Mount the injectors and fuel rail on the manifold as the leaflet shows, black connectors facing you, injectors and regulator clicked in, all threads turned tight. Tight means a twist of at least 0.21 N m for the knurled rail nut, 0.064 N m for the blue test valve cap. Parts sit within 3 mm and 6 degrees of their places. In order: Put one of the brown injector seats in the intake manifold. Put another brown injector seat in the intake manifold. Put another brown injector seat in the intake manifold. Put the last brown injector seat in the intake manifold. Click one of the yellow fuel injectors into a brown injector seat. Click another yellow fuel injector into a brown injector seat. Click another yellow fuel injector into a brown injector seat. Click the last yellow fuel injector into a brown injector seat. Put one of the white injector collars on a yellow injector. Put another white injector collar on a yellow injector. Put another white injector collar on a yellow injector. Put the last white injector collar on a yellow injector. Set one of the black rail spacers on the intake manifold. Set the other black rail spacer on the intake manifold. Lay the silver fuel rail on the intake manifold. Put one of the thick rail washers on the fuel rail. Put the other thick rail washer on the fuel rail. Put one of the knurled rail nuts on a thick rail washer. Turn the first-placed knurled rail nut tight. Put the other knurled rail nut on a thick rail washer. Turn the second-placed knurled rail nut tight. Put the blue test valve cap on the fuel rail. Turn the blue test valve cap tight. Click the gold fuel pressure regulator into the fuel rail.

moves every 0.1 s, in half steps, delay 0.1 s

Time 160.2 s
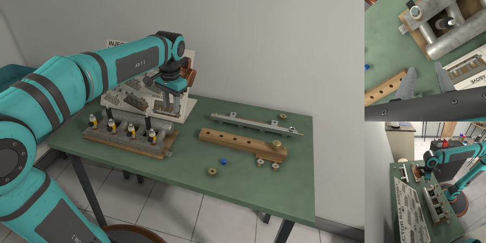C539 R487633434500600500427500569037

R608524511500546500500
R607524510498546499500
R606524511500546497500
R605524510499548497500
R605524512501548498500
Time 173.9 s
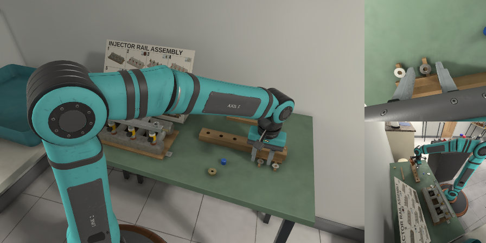C539 R561665397500600500407500537040

hold
R497500499
hold
R499498498500500500460
hold
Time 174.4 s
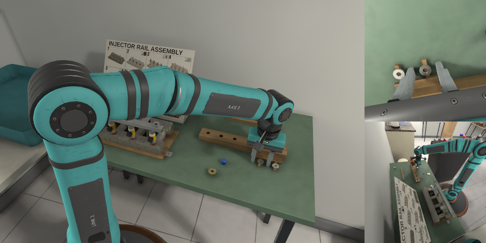C539 R561666397500600500407500536039

hold
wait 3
R498486501
R496472501
R484456504
R468450511
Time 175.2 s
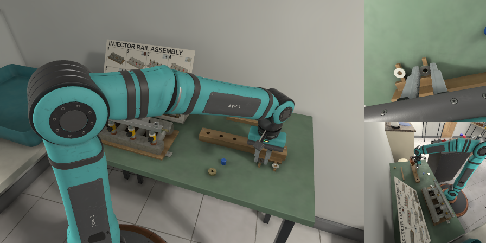C539 R561664397500600500407500537021

R439450520
R415452529
R394456535
R384458539
R380460540
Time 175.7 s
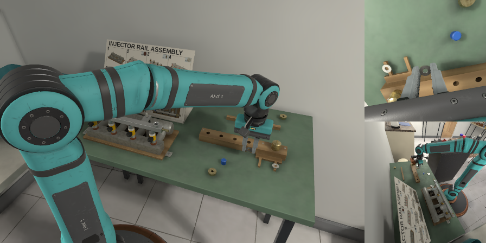C539 R548654402500600500407501537021

R380458540
R382458540
R382458540
R382458540
R380460540
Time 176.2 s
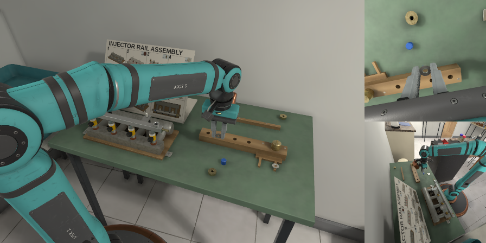C539 R522645411501600499407501536021

R380460538
R380460540
R380458540
R380458540
R380458540
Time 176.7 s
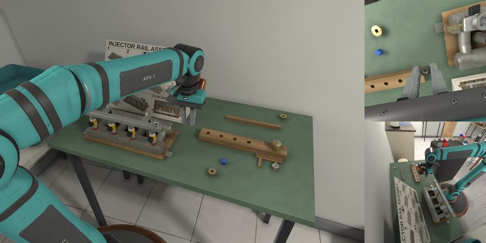C539 R496637420501600499407501536021

R380460540
R380466540
R379474541
R377484542
R375492543
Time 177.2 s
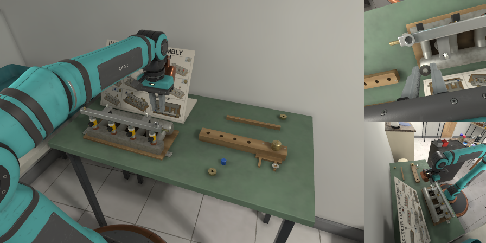C539 R470629429501600500407501537021

R375496543
R375498542
R375498542
R375498543
R380500540
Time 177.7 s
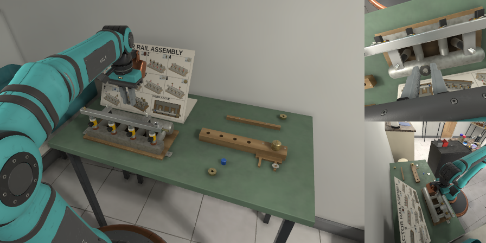C539 R443628438501600500407501536021

R392504536
R420512525
R450518515
R477518507
R493514503
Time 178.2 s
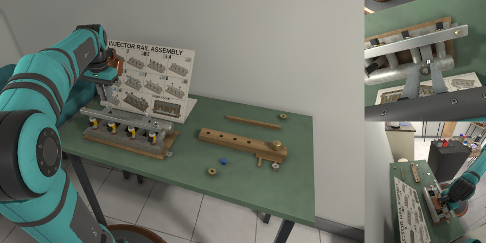C539 R423630445500600500407500536021

R497506499
R499502498
hold
hold
R499506498
R499512498
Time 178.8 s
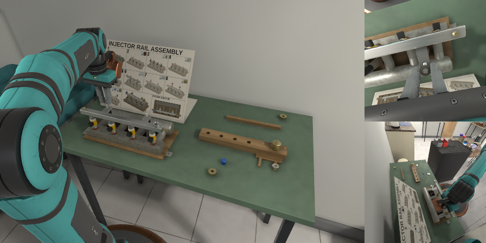C539 R422632446500600500407500537021

R499516498
R499514498
R501516497
R500518496
R499518498
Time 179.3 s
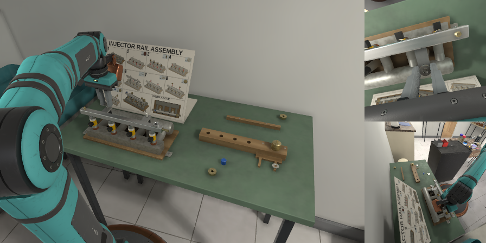C539 R422635446500600500407500537021

R499512498
R499506498
hold
R499500496
hold
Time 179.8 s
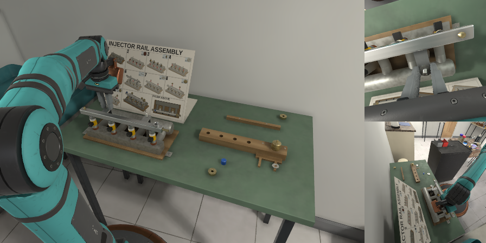C539 R422638446500600500407500537021

hold
R499500498500498500500
R499500498500498500515
hold
hold
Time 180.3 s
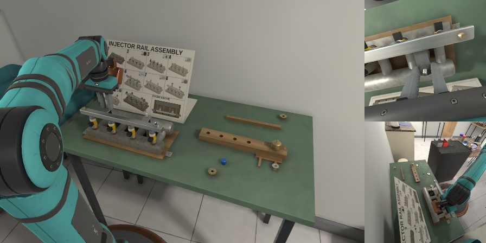C539 R422638446500600500407500536033

hold
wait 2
R501484497
R501470497500500500504
R507454495
R516448492
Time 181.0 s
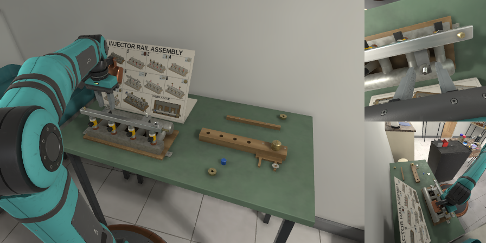C539 R422637446500600500407500536040

R544456481
R575472471
R601484461
R616490456
R623494453
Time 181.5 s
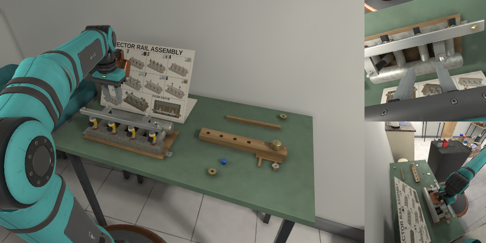C539 R433629442499600500407499536040

R625496452
R625496452
R623498453
R624504455
R624510455
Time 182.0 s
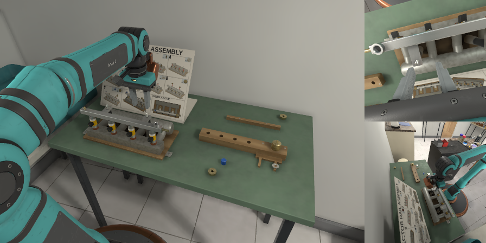C539 R460628432499600500407499536040

R624518455
R623524453
R621528454
R622530455
R622530455
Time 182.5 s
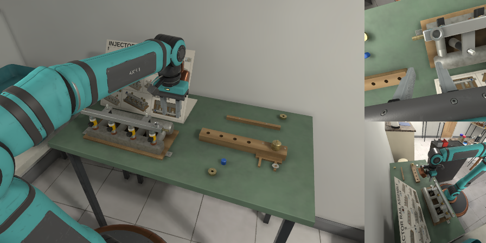C539 R487632423499600500407499536040

R622532455
R622532455
R621530454
R622530455
R621530454
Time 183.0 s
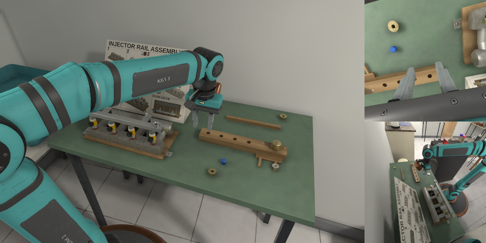C539 R514639413499600500407499536040

R622532455
R622530455
R622530455
R622530455
R622532455
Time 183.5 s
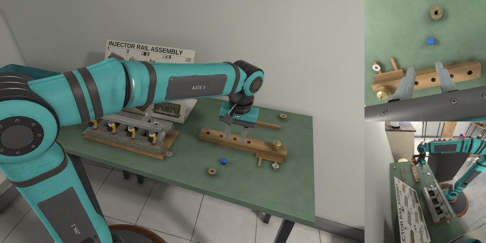C539 R541646404499600500407499536040

R620532456
R617532458
R605530460
R577532471
R547530482499502498500
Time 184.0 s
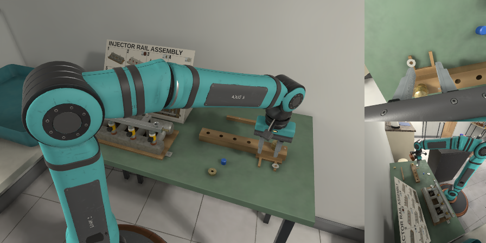C539 R566653394499600500407499536040

R519524495
R506514498
R500508500
hold
hold
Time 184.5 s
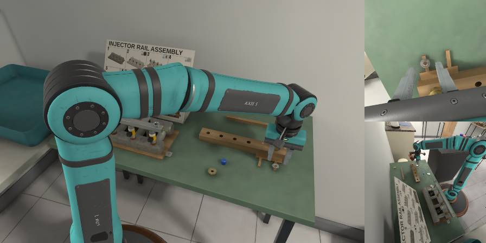C539 R573658392500600500407500537040

hold
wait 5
R498510501
R498520501
R498530501
R497530499
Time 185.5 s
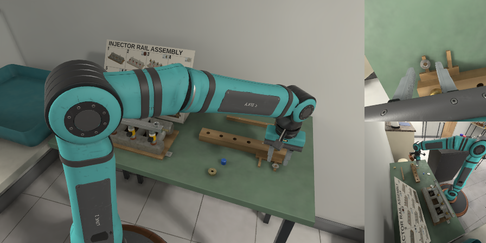C539 R573660392500600500407500537040

R497522499
R497514499
R498506501
R498502501
R498500501
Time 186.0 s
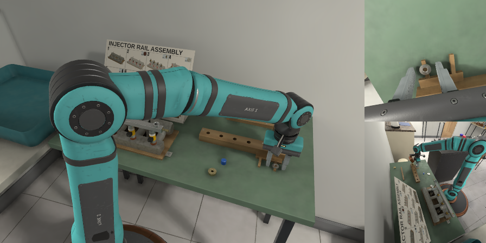C539 R573665392500600500407500537040

R497498499502498499460
R497498499
hold
hold
hold
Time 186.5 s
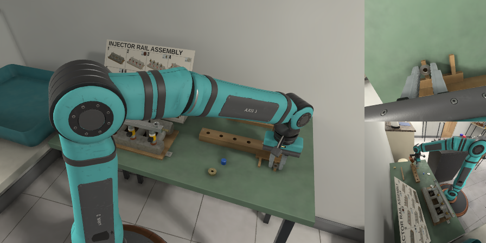C539 R572666392500600500407500536021

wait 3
R498484501
R496472501
R484456504
R466450511
R435450521
R409456531
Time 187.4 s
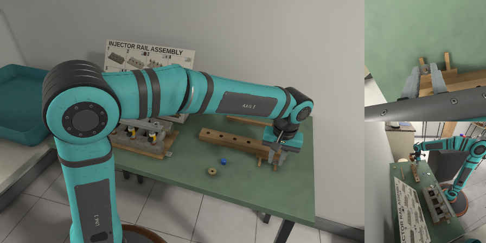C539 R570660393500600500407500536021

R388462539
R381464541
R377464543
R376464541
R376462541
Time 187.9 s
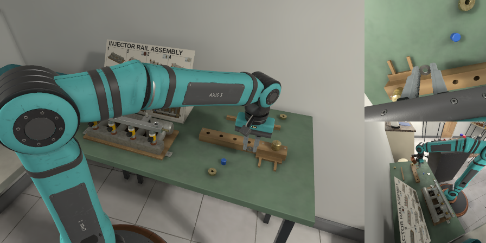C539 R548651401501600500407501536021

R376464541
R377462543
R377464543
R376464541
R376464541
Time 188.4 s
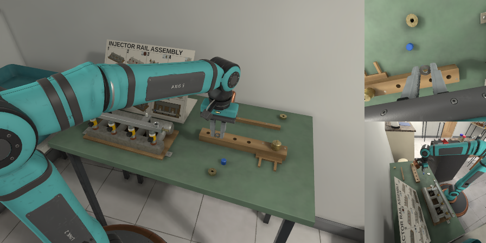C539 R521644410501600500407501536021

R376464541
R377464543
R377462543
R376462541
R376462541
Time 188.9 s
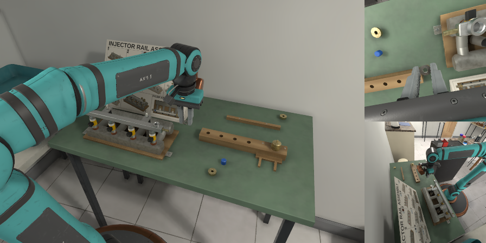C539 R494636419501600500407501536021

R376466541
R381470541499500503500
R388476538
R416490528
R445506519
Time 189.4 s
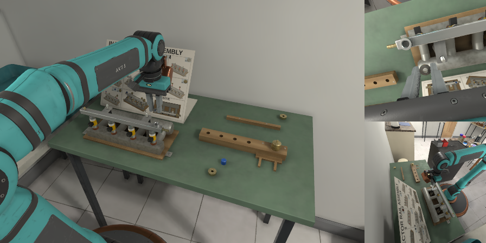C539 R468629428501600500407501536021

R473514508
R489514504
R497508499
hold
R499500498
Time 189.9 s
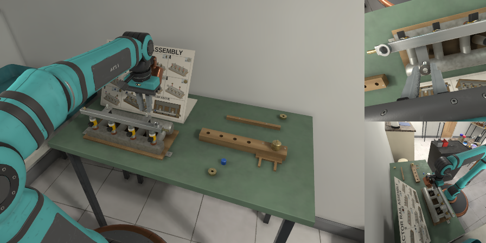C539 R461631431500600500407500536021

hold
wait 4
R501498497
hold
hold
hold
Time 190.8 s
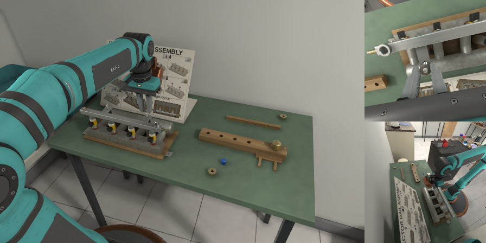C539 R461632431500600500407500536021

R499506498
R499512498
R499516498
R499516498
R499518498
R499520498502502499500
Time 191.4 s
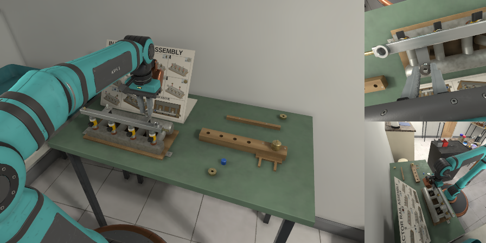C539 R462634431500600500407500536021

R499518498
R497514499
hold
hold
R499500498
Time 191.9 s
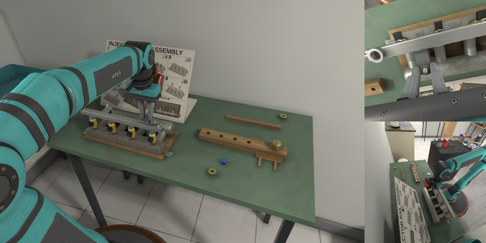C539 R461638431500600500407500537021

hold
hold
hold
R499498498500500500515
hold
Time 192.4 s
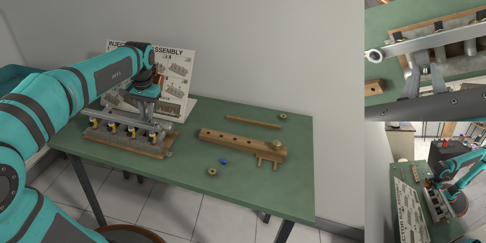C539 R461638431500600500407500537024

hold
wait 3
R499486498
R499472498500500500510
R504454494
R514448486
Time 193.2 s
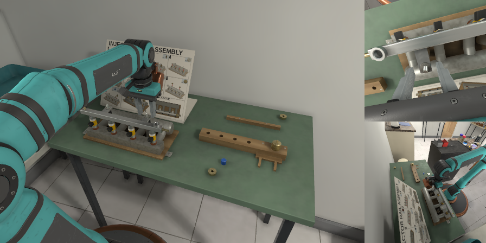C539 R462636431500600500407500537046

R535450469
R558460451
R581472434
R595482424
R602496419
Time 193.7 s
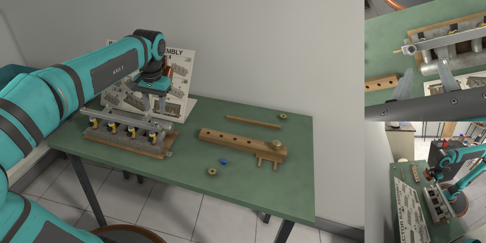C539 R473627422500600501407499537046

R602508419
R598532421
R593552425
R590568428
R587576431
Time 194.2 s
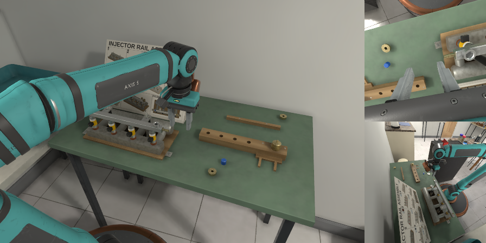C539 R494633405499600501407499537046

R583580433
R581582434
R578580437
R570576442
R550564459
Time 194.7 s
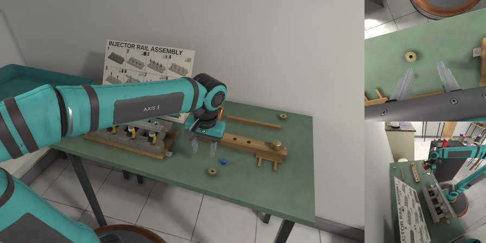C539 R513650391499600501407499537046

R528548474
R512532487
R504520494
hold
R500502500
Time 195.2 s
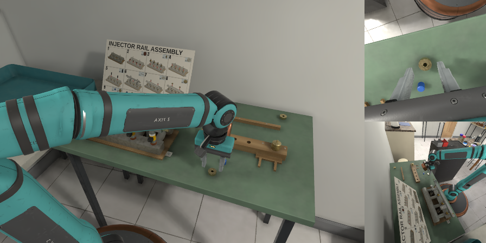C539 R518659387500600500407500537046

hold
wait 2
R497510499
R499522498
R499532498
R499532498
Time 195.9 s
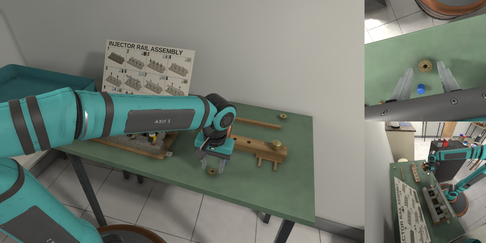C539 R518662387500600500407500537046

R497524499
R498514501
R497506499
R499504498
hold
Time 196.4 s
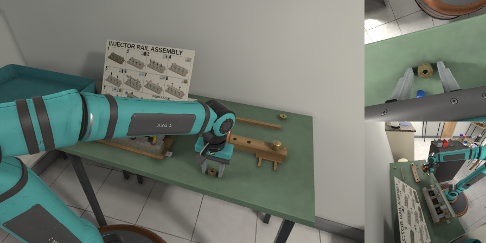C539 R518666387500600500407500537046

hold
hold
R498498501500500500460
R498498501500500500460
R498498501500500500460
R499498498500500500473
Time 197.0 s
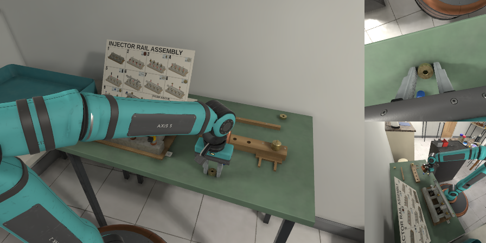C539 R518667387500600500407500537027

hold
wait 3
R497486499
R498472501
R494454502500498500500
R489442504500496500500
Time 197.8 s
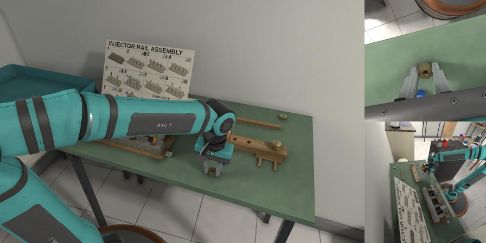C539 R518665387500600500407500537026

R472434515500494500500
R452430527500490500500
R434426540500486500500
R421422547500482500500
R416418551501480502500
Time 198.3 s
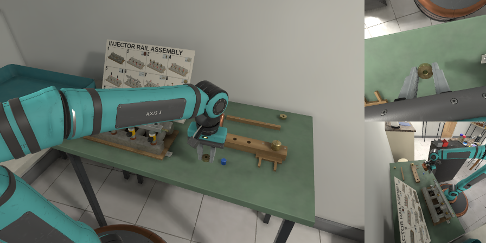C539 R511651391500600500405501531026

R413418553501480502500
R413418554501480502500
R410422555500480502500
R405426558502478502500
R400438559502476502500
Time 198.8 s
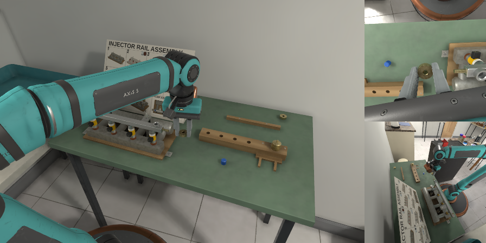C539 R493634403501600499401501516026

R395456560500476502500
R392478564500476502500
R390492566500476502500
R387498568502474502500
R387502568502474502500
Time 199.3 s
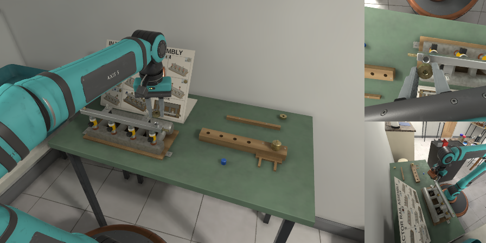C539 R470625416501600499400501498026

R386502568502474502500
R387504569500474502500
R386502569500474502500
R386504569500474502500
R387504567502474502500
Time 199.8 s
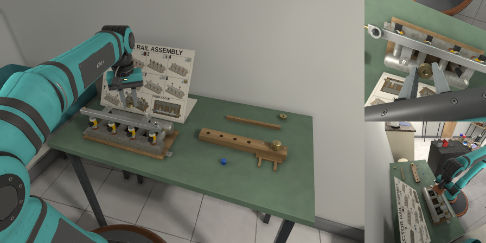C539 R446626431501600499402501479026

R393504563501476502500
R403508556501478502500
R429514541501484503500
R457520524501490503500
R481520509
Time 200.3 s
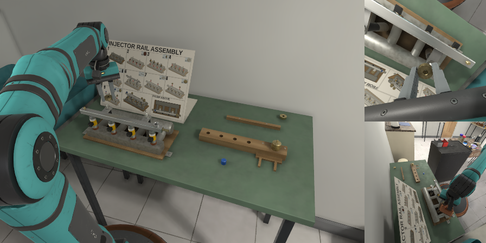C539 R424627445501600500408501462026

R492514503
R498508499500500500500
hold
R501500498
hold
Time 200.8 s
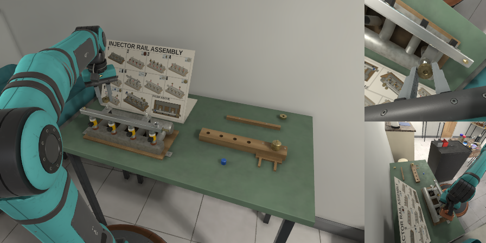C539 R422631446500600500408500460026

hold
R499504497
R500510496
R500514496
R501512498
R501512498
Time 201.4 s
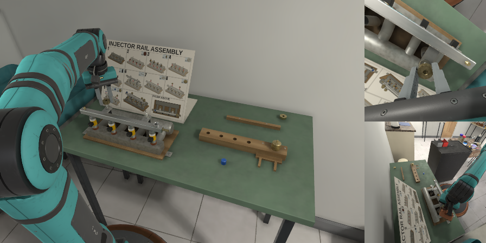C539 R422633446500600500408500460026

R499514497
R499512497
R499508497
hold
hold
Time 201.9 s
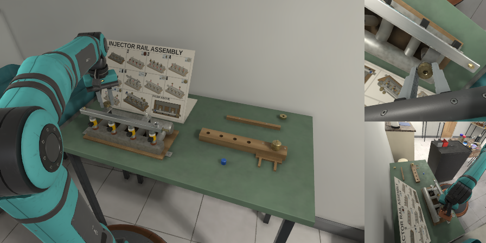C539 R422636446500600500408500460026

hold
R499502497500544500500
R499502497500590500500
R499500497500624500500
R500500498500632500500
R500500498500634500500
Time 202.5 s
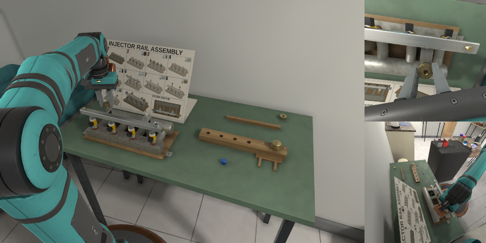C539 R422636446500600500401500511026

R500500498500634498500
R499500498499636498500
R500500497499636498500
R500500497500636500500
R499500497500634500500
